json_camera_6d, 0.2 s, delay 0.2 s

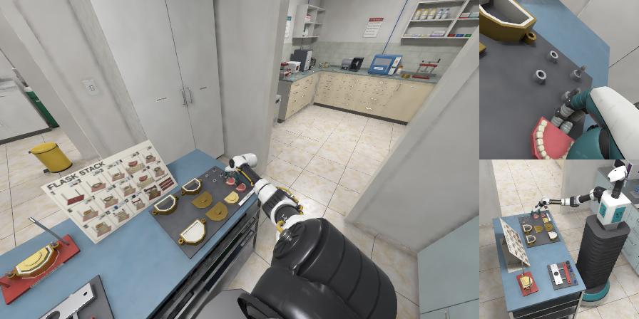R -48 126 946, -1 78 62, -77 -40 49, 44, tips 16 12 124, 24 72 125, 7 71 125, -10 40 59, -21 39 54. Base. Head -51 38. Camera 1558, 0 -79 -62
{"arm": {"position": [-0.048, 0.126, 0.946], "rotation": [-0.636, 0.477, -0.607, -0.772, -0.402, 0.493], "gripper": 0.044, "thumb": [0.016, 0.012, 0.124], "index": [0.024, 0.072, 0.125], "middle": [0.007, 0.071, 0.125], "ring": [-0.010, 0.040, 0.059], "little": [-0.021, 0.039, 0.054]}, "base": [0.000, 0.000, 0.000], "head": [-0.883, 0.663]}

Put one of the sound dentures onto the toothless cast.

{"arm": {"position": [-0.049, 0.121, 0.942], "rotation": [-0.637, 0.475, -0.607, -0.771, -0.405, 0.491], "gripper": 0.030, "thumb": [0.017, 0.031, 0.121], "index": [0.023, 0.063, 0.123], "middle": [0.006, 0.064, 0.123], "ring": [-0.011, 0.042, 0.057], "little": [-0.021, 0.040, 0.052]}, "base": [0.000, 0.000, 0.000], "head": [-0.883, 0.663]}
